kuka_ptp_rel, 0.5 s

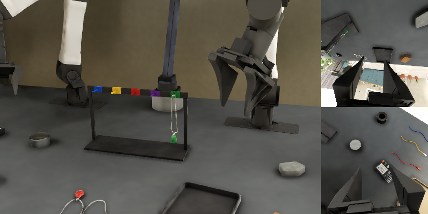R joints -38 -12 129 53 55 92, 335 -347 118, 46 37 -81, 76 -63 15, 75. L joints -3 -16 115 55 70 -21, 328 273 146, 43 -32 -85, 41 90 -13, 55. Camera 1049 392 409, -87 -35 -34, -36 93 -2

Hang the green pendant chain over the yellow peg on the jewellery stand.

L: PTP_REL {A1 5.44, A2 0.81, A3 -4.82, A4 5.81, A5 -5.44, A6 -13.58}
L: GRIP(41.0)
